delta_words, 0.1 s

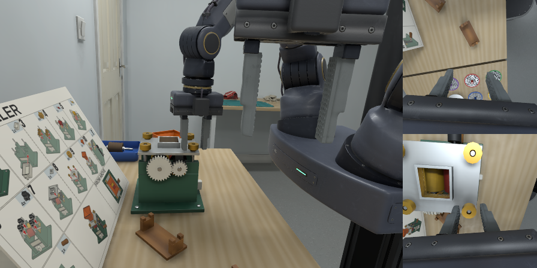R -6 187 579, 0 100 1, 96 0 29, 36. L 82 53 236, 0 100 0, 99 0 -12, 60. Base. Camera 345, 2 27 96, 100 -6 0

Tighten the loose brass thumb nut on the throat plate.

R left 1 ccw 28 L right 0 tipaway 0 B500500500
